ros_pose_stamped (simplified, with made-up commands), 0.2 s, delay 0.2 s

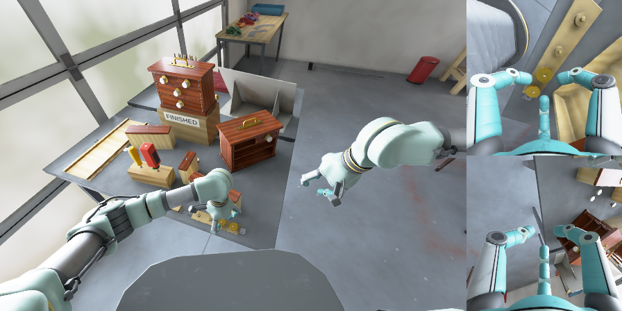R 404 -271 1049, 29 15 -95, 82 47 32, 37, tips 0 -26 146, 22 13 146, -23 13 146. L 414 16 823, 0 0 -100, 80 60 0, 43, tips 0 30 133, 26 -15 133, -25 -15 132. Base. Head -4 47. Camera 105 -8 1511, 68 -5 -73, -7 -100 0
right_pose: {position: {x: 0.4037, y: -0.2706, z: 1.0492}, orientation: {x: 0.497, y: 0.852, z: 0.139, w: 0.087}}
right_gripper: {position: 0.0367}
right_thumb: {thumb_x: 0.0000, thumb_y: -0.0264, thumb_z: 0.1464}
right_index: {index_x: 0.0225, index_y: 0.0132, index_z: 0.1463}
right_middle: {middle_x: -0.0231, middle_y: 0.0132, middle_z: 0.1464}
left_pose: {position: {x: 0.4139, y: 0.0162, z: 0.8231}, orientation: {x: 0.448, y: 0.894, z: 0.000, w: 0.001}}
left_gripper: {position: 0.0428}
left_thumb: {thumb_x: 0.0000, thumb_y: 0.0295, thumb_z: 0.1327}
left_index: {index_x: 0.0255, index_y: -0.0148, index_z: 0.1326}
left_middle: {middle_x: -0.0252, middle_y: -0.0147, middle_z: 0.1323}
base: {forward: 0.0000, left: 0.0000, turn_left: 0.000}
head: {pan: -0.070, tilt: 0.820}

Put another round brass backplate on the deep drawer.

right_pose: {position: {x: 0.4035, y: -0.2704, z: 1.0493}, orientation: {x: 0.497, y: 0.852, z: 0.138, w: 0.087}}
right_gripper: {position: 0.0371}
right_thumb: {thumb_x: 0.0000, thumb_y: -0.0261, thumb_z: 0.1463}
right_index: {index_x: 0.0227, index_y: 0.0135, index_z: 0.1464}
right_middle: {middle_x: -0.0234, middle_y: 0.0135, middle_z: 0.1465}
left_pose: {position: {x: 0.4146, y: 0.0174, z: 0.7947}, orientation: {x: 0.448, y: 0.894, z: 0.000, w: 0.000}}
left_gripper: {position: 0.0425}
left_thumb: {thumb_x: 0.0000, thumb_y: 0.0299, thumb_z: 0.1325}
left_index: {index_x: 0.0253, index_y: -0.0143, index_z: 0.1328}
left_middle: {middle_x: -0.0259, middle_y: -0.0153, middle_z: 0.1329}
base: {forward: 0.0001, left: 0.0002, turn_left: 0.000}
head: {pan: -0.071, tilt: 0.820}
